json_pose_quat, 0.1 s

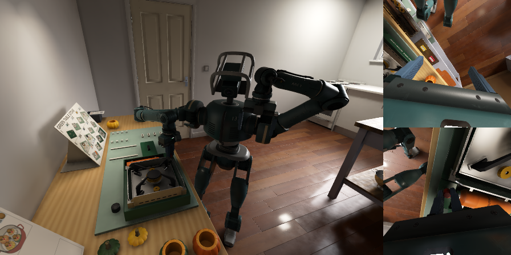R 336 -218 108, -1 0 -100, 96 -26 -1, 17. L 309 171 327, 0 0 -100, 0 100 0, 110. Base. Camera 991 194 618, -83 -37 -42, -42 91 2
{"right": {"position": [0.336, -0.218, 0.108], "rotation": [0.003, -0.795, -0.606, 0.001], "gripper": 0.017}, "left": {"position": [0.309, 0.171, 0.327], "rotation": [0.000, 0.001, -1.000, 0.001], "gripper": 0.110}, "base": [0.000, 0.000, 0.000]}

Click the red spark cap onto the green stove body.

{"right": {"position": [0.335, -0.219, 0.104], "rotation": [-0.002, -0.798, -0.603, -0.006], "gripper": 0.000}}
